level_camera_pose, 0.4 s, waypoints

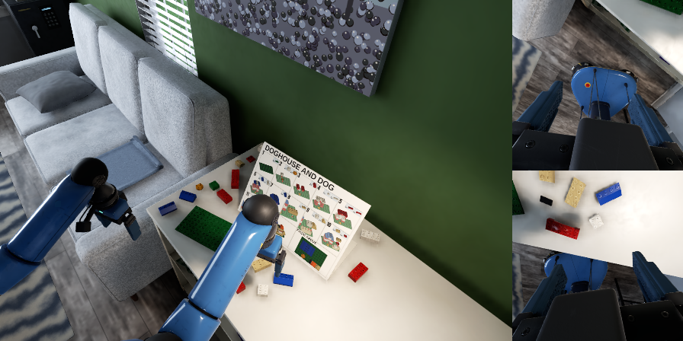R 7 745 385, 0 100 0, 91 0 -42, 94. L -384 733 486, 0 100 0, 91 0 -42, 94. Base. Camera 978, 0 72 70, 100 0 0
R502686346500600500591500458094 L404683371500600500591500458094 B500500500

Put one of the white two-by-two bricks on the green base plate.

L404683372500600500591500458094 B553535448
